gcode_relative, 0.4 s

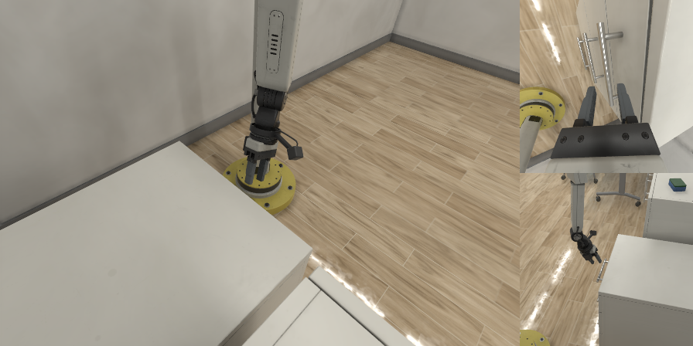R 491 -32 86, 40 -16 -90, 64 -66 40, 31. Camera 964 -46 575, -71 4 -71, 1 100 5

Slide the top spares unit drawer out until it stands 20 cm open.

G91 G1 X1.1 Y-0.4 Z-4.2 A-0.4 B0.6 C0.0 S31.1
